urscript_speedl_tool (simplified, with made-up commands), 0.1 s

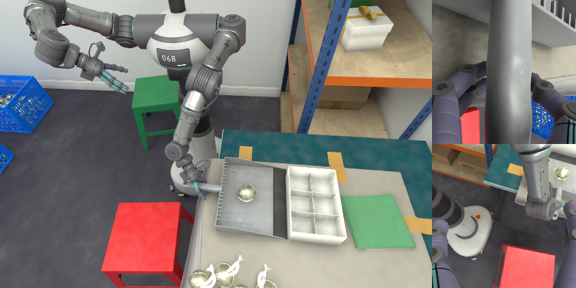R -280 420 557, 73 67 11, 23 -10 -97, 83, tips 0 -50 96, 8 49 97, -8 49 97. L -90 750 374, 45 69 -57, -10 -59 -80, 24, tips 0 22 96, 8 -14 97, -8 -14 97. Camera 776, -6 79 61, 100 7 0

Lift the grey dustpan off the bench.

right: speedl(in_tool([0.000, 0.000, 0.000, 0.00, 0.00, 0.00]), a=5)
right: rq_move(0)
right: set_thumb([0.000, 0.000, 0.000])
right: set_index([0.000, 0.000, 0.000])
right: set_middle([0.000, 0.000, 0.000])
left: speedl(in_tool([-0.009, 0.000, 0.013, 0.00, 0.00, 0.00]), a=5)
left: rq_move(197)
left: set_thumb([0.000, 0.000, 0.000])
left: set_index([0.000, 0.016, 0.000])
left: set_middle([0.000, 0.016, 0.000])
